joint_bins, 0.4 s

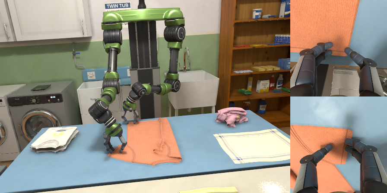R joints 6 31 62 39 -83 103, 672 -219 872, -1 0 -100, -35 -94 0, 30, tips 0 -24 145, 12 23 147, -12 23 147. L joints -49 1 104 26 -74 139, 335 -140 872, 0 0 -100, 1 -100 0, 30, tips 0 24 145, 12 -23 146, -12 -23 146. Torso joints 677. Base. Camera 1620 -101 1458, -95 5 -31, 7 100 -6

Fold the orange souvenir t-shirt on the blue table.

128 128 127 128 129 127 62 128 128 128 128 128 128 128 128 128 128 128 127 128 129 128 61 128 128 128 128 128 128 128 128 128 128 128 128 128
